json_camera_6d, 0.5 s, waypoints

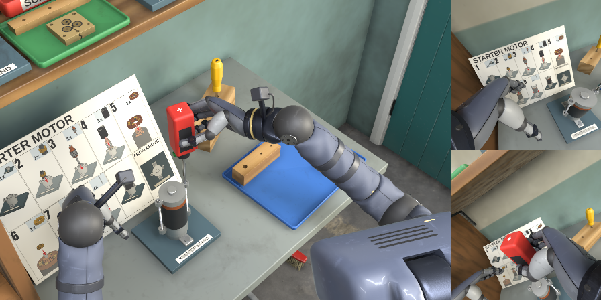R -86 -35 1118, -88 48 9, -33 -72 61, 36, tips 15 20 124, 22 71 126, 5 72 126, -12 73 122, -27 65 109. L -235 129 1129, 28 40 87, 69 55 -47, 96, tips 15 12 123, 21 -106 124, 4 -106 125, -13 -107 122, -28 -104 102. Base. Camera 1145, 1 -66 -75
{"right": {"position": [-0.086, -0.035, 1.118], "rotation": [-0.354, -0.501, -0.790, -0.331, -0.723, 0.607], "gripper": 0.036, "thumb": [0.015, 0.020, 0.124], "index": [0.022, 0.071, 0.126], "middle": [0.005, 0.072, 0.126], "ring": [-0.012, 0.073, 0.122], "little": [-0.027, 0.065, 0.109]}, "left": {"position": [-0.235, 0.129, 1.129], "rotation": [0.673, -0.729, 0.125, 0.686, 0.552, -0.473], "gripper": 0.096, "thumb": [0.015, 0.012, 0.123], "index": [0.021, -0.106, 0.124], "middle": [0.004, -0.106, 0.125], "ring": [-0.013, -0.107, 0.122], "little": [-0.028, -0.104, 0.102]}, "base": [0.000, 0.000, 0.000]}

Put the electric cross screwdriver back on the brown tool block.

{"right": {"position": [-0.086, -0.046, 1.110], "rotation": [-0.359, -0.476, -0.803, -0.397, -0.700, 0.593], "gripper": 0.022, "thumb": [0.014, 0.051, 0.115], "index": [0.020, 0.054, 0.121], "middle": [0.005, 0.057, 0.120], "ring": [-0.012, 0.066, 0.121], "little": [-0.027, 0.065, 0.109]}, "left": {"position": [-0.236, 0.128, 1.131], "rotation": [0.673, -0.729, 0.126, 0.686, 0.551, -0.474], "gripper": 0.096, "thumb": [0.015, 0.012, 0.123], "index": [0.021, -0.106, 0.124], "middle": [0.004, -0.106, 0.125], "ring": [-0.013, -0.107, 0.122], "little": [-0.028, -0.104, 0.102]}, "base": [0.000, 0.000, 0.000]}
